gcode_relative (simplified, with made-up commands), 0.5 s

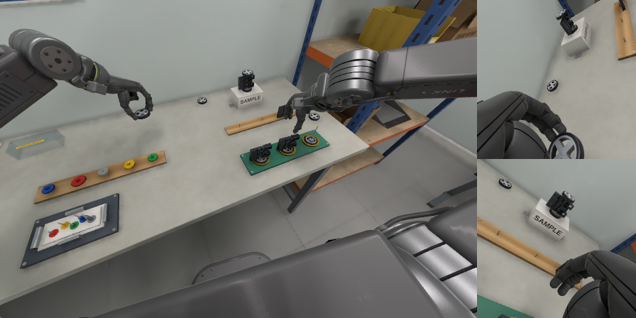R 441 -261 916, 3 3 -100, 99 -11 3, 47, tips 12 9 105, 20 69 105, 6 69 105, -8 34 55, -18 33 50. L 584 160 932, -1 -1 -100, -75 66 0, 38, tips 12 -11 105, 20 -61 106, 5 -62 106, -8 -36 47, -18 -35 43. Base. Camera 126 -17 1223, 59 -15 -80, -25 -97 0

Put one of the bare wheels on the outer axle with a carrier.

T1 G91 G1 X-0.6 Y-2.1 Z-0.3 A0.1 B-0.1 C0.0 S47.4
T2 G91 G1 X-0.7 Y-2.2 Z1.0 A0.0 B0.0 C0.0 S22.4
M100 (base) 68.3 -38.2 -10.8
